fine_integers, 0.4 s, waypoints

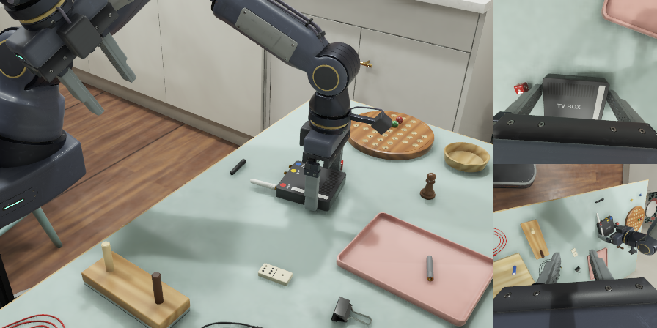R 479 121 300, 3 45 -89, -4 89 45, 48. L 553 473 19, 0 0 -100, 34 -94 0, 110. Camera 1053 -190 606, -61 57 -55, 69 73 0
47902,12134,30050,-526,30157,7172,4755,55272,47260,1914,-30904,-5419,54,11000

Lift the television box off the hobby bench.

47904,12129,30048,-527,30158,7169,4755,55257,47280,1370,-30902,-5422,38,11000
